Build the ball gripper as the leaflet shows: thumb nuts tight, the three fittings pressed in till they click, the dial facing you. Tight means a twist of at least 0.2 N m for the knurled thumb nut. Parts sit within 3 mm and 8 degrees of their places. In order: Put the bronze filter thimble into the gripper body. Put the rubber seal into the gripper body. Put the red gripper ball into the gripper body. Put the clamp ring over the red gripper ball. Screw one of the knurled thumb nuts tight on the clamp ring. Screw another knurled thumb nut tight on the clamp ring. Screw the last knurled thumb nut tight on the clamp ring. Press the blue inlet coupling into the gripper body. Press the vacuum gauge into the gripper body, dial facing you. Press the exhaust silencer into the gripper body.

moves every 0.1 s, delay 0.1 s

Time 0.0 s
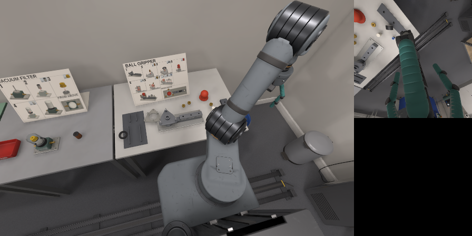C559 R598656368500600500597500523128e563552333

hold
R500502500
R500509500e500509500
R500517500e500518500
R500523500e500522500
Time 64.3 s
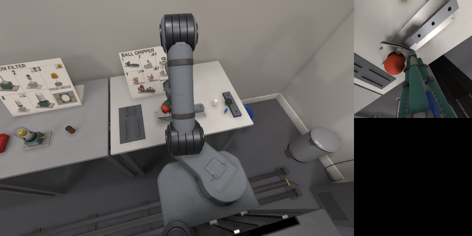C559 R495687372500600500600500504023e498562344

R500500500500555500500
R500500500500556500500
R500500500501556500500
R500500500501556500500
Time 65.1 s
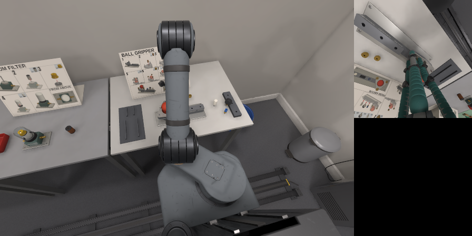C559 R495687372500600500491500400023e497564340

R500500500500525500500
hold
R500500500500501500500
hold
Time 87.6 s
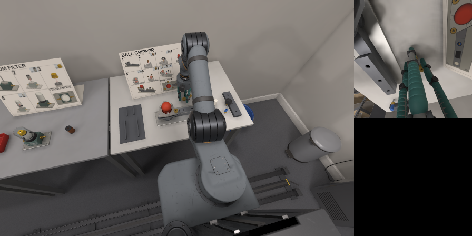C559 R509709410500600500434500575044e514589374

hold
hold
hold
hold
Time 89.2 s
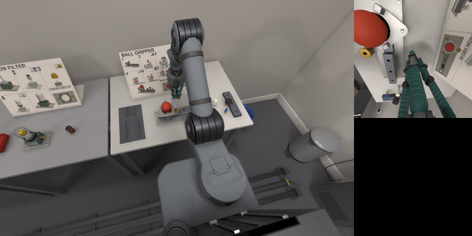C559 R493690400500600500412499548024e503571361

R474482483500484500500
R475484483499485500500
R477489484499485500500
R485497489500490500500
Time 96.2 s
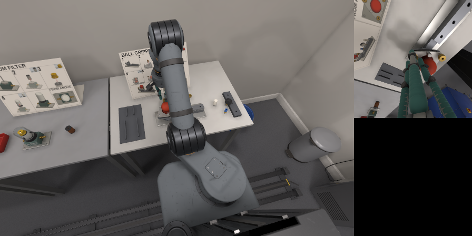C559 R478683391500600500598500520030e490568351

R500500500500445500500
R500500500500445500500
R500500500500445500500
R500500500500445500500
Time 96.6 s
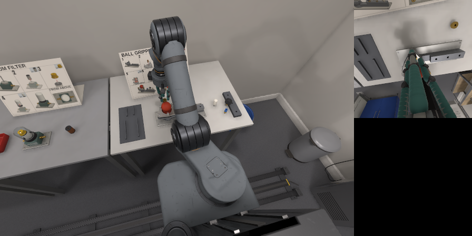C559 R478683391500600500550500586030e492567353

R500500500500445500500
R500500500500445500500
R500500499500445500500
R501501498500445499500
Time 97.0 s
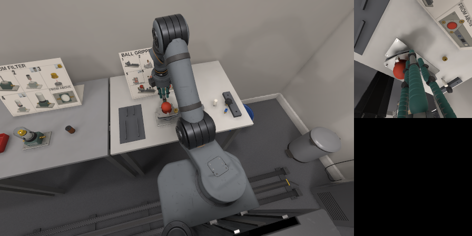C559 R478683391500600501469499595030e494567354

R501503498500445499500
R500505498499445500500e500502502
R500506498499445500500
R500507499500446500500
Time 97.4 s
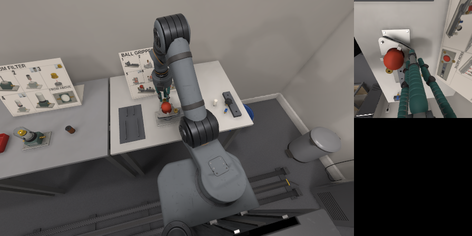C559 R479685390500600500409500541030e494567355

R501505500500458500500
R501501501500474500484
R499499500500488500500
R499500500
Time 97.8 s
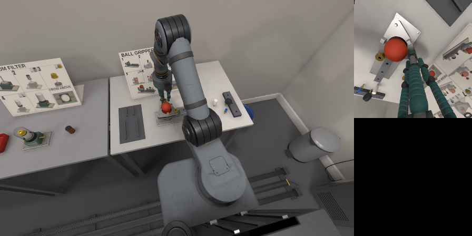C559 R479687390500600500400500497025e495568356

R500500500501500500500
hold
R500500501500500500500
R500500501500501500500
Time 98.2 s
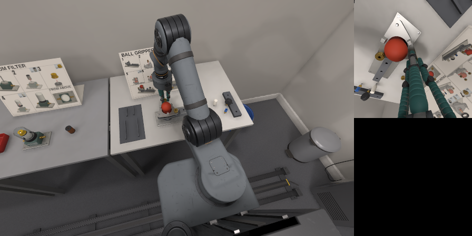C559 R479687390500600500400500497024e495568356

R500500500500519500500
R500500500500542501500
R500500500500554501500
R500500500500556500500
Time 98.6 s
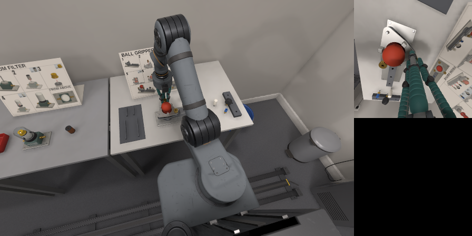C559 R479687390500600500412500547024e494568355

R500500500500557500500
R500500501500557500500
R500500500500557500500
R500500500500556501500
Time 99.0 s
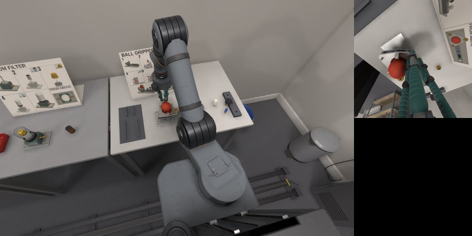C559 R479687390500600500479500598024e492568354

R500500500500556501500
R500500500500556501500
R500500500500557501500
R500500500500557500500
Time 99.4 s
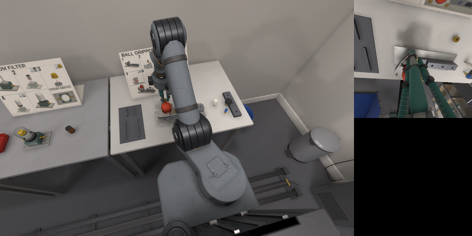C559 R479687390500600500560500580024e491569353

R500500500500557500500
R500500500500557501500
R500500500500557501500
R500500500500556500500e495504494
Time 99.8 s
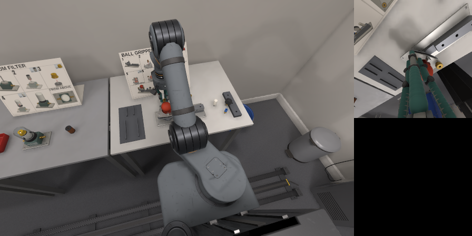C559 R479687390500600500600500506024e490570352

R500500500500556500500
R500500500501557500500
R500500500500556500500
R500500500500556500500
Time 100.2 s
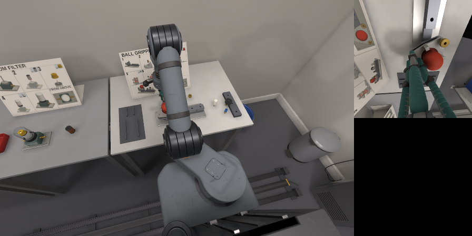C559 R478687390500600500570500429023e488572350

R500500500501557500500
R500500500500557500500
R500500500500556500500
R500500500500555500500
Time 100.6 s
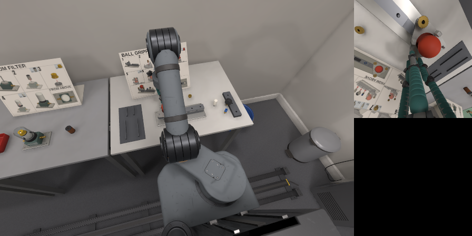C559 R478687390500600500492500400023e488573348

R500500500500538500500
R500500500500515500500
hold
hold
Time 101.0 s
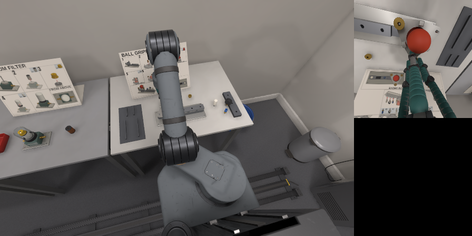C559 R478687390500600500459500409023e487574348

R500500500500500500510
R500500500500500500507
hold
hold
R500499500500491500500
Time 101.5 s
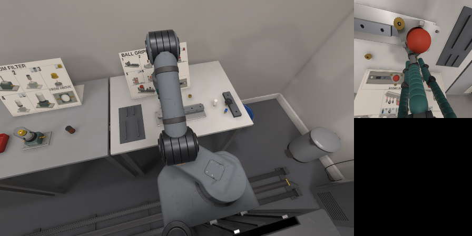C559 R478687390500600500459500409031e487574348

R500496500500470500500
R500494501500452500500
R500493501500445500500
R500494502500445500500
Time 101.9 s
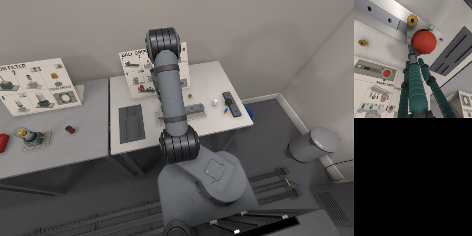C559 R478685390500600500520500402031e488571348

R500497502500445500500
R500500502500445500500
R499500502500445500500
R500500500500445500500
